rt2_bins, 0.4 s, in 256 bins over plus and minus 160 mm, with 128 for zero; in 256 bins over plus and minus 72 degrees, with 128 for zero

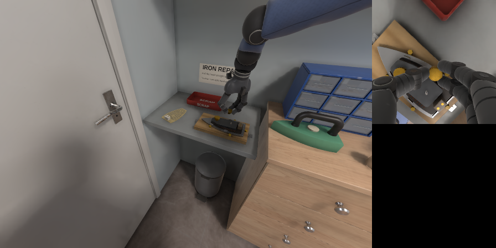R 741 -24 948, 18 6 -98, 51 -86 4, 13, tips 0 -19 176, 15 15 177, -15 17 178. Base. Camera 138 19 1301, 75 23 -62, 28 -96 0

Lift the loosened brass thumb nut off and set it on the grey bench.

0 170 140 96 123 146 83 255 128 130 127 128 126 127 128 126 127 128 128 128
